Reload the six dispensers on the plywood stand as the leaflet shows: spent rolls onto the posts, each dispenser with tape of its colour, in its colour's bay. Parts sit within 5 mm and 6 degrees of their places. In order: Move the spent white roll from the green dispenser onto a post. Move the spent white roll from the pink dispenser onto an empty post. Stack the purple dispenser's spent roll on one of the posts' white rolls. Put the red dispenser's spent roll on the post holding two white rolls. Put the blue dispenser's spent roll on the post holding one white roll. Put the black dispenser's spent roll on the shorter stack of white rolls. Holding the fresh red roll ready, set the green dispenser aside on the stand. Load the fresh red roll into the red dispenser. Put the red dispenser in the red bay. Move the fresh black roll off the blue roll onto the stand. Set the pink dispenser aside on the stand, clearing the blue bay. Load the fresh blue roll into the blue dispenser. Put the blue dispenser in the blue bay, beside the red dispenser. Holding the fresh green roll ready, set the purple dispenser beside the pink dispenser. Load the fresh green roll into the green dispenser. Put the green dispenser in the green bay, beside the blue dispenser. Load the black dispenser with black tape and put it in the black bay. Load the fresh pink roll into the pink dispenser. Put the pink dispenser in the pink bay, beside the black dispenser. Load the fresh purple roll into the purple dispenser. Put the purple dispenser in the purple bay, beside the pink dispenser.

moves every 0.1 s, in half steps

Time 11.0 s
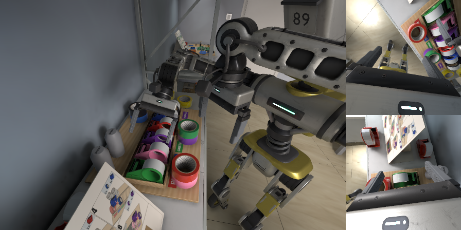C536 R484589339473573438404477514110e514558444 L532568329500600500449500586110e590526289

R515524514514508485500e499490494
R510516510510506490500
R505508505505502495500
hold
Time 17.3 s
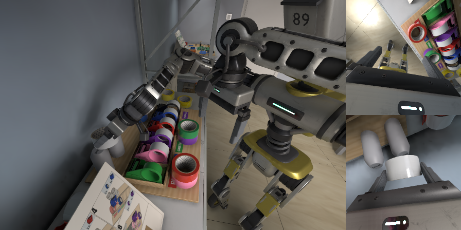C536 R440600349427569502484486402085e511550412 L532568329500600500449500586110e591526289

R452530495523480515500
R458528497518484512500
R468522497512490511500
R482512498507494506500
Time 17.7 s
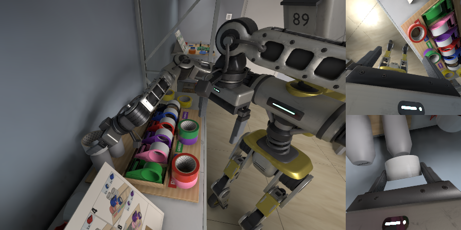C536 R431606348421561502497499400085e510555407 L532568329500600500449500586110e591526289

hold
hold
hold
R500514500
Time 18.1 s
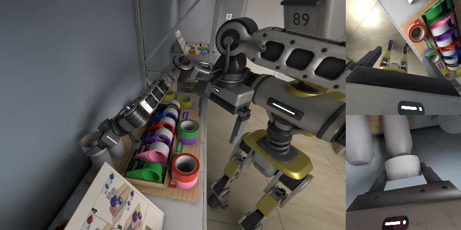C536 R430606348420560502498500400085e510556407 L532568329500600500449500586110e591526289

R500532498
R500544498
R500546500500500502500
R502554500
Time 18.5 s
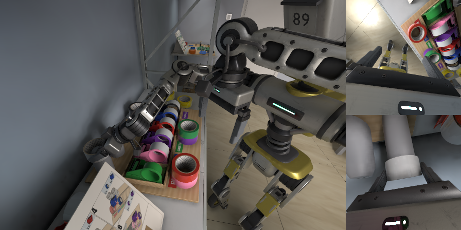C536 R430616348420560502497500400085e510560406 L532568329500600500449500586110e591526289

R502562498e495542497
R500570500e495550495
R498574502e499544487
R500574498e502540484
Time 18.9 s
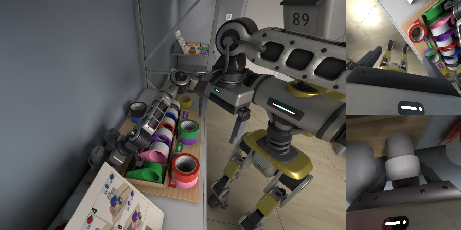C536 R430630348420560502497500400085e509570404 L532568329500600500449500586110e591526289

R500570500e504540484
R500554500e504530484
R500536500
R502516500
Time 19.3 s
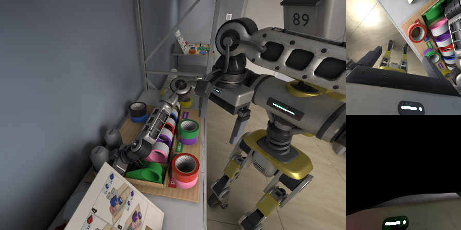C536 R430643348420560502498500400085e509577401 L532568329500600500449500586110e591526289

R502504500
hold
hold
R500500500500500500510
R500500500500500500507
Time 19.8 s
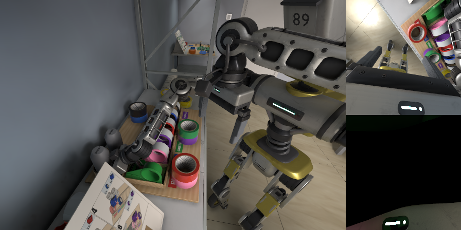C536 R430643348420560502498500400094e509577401 L532568329500600500449500586110e591526289

hold
hold
R500496500
R504482499
R512464501
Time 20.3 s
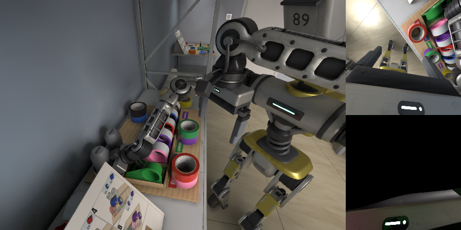C536 R431641348420560502498500400092e509576401 L532568329500600500449500586110e591526289

R529446500498500500500
R541434501497502497500
R541440501490508492500
R536456504480516487500
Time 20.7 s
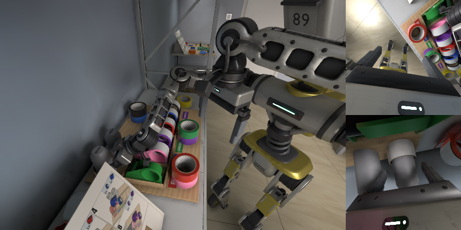C536 R438628348422562501495496400092e508567408 L532568329500600500449500586110e590526289

R527470506477520485500
R521476507475520484500
R517480506475520484500
R515480505475520482500
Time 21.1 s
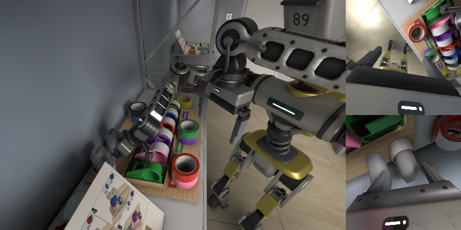C536 R443623349428570500481480404092e508563414 L532568329500600500449500586110e590526289

R516480504473520482500
R518480504475520484500e500488516
R518480504475520484500
R518480504475520484500
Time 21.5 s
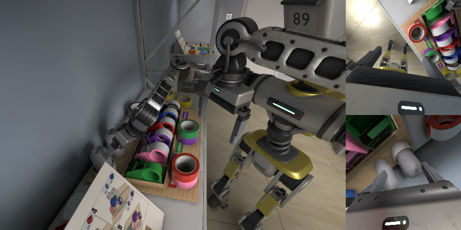C536 R447618350439579495461464415092e509561418 L532568329500600500449500586110e591525289

R518480504475520484500
R518482504475520484500
R520482504475520482500
R521482505475520482503
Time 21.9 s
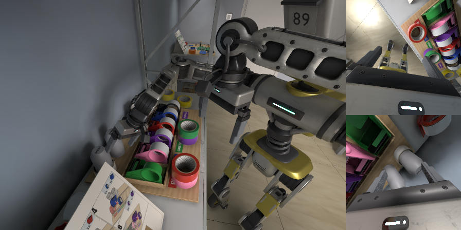C536 R451614351446584489446456429092e509561424 L532568329500600500449500586110e590526289

R521482505475520484500
R523482505475518484500
R525484506475518484500
R527484506473520484500e508496537
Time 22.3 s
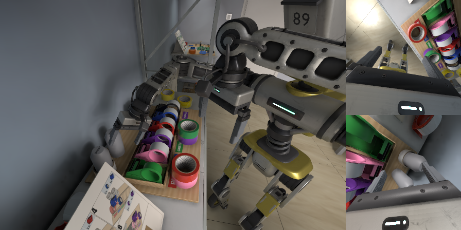C536 R457610353456587478429451450095e510562431 L532568329500600500449500586110e590526289

R531488509473520484500
R535488510475520484500
R541494511475520482500
R546500514475518482500
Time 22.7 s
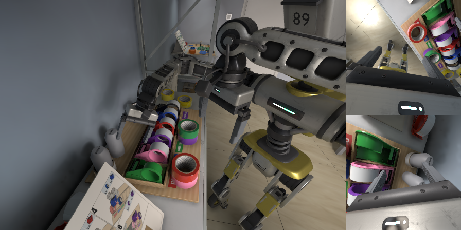C536 R465607355463587467416453472095e512562440 L532568329500600500449500586110e590526289

R549506517475518484500
R553512518475520484500
R553520518475520482500
R554526516475520484500
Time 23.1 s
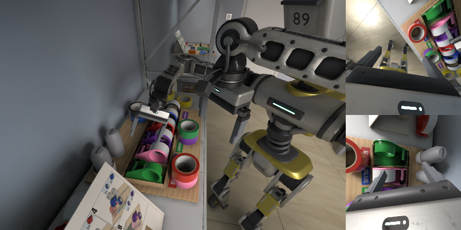C536 R476610359467583455408461494095e517566452 L532568329500600500449500586110e590526289

R555534519475518484500
R555538519477516485500
R542532514482514488500
R527522508488510491500
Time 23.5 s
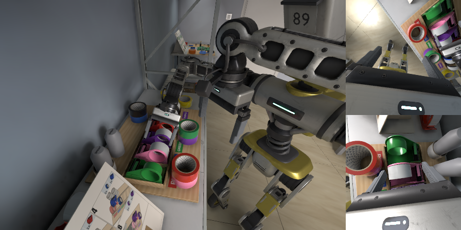C536 R488617362469578446405471513095e523571462 L532568329500600500449500586110e590526289

R515512505
R507506504498500498500
hold
hold
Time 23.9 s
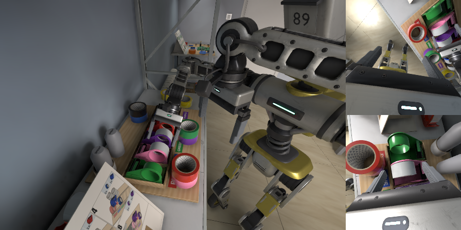C536 R490619363470577444405474515095e524572464 L532568329500600500449500586110e590526289

hold
R497512497
R493526496
R491540496
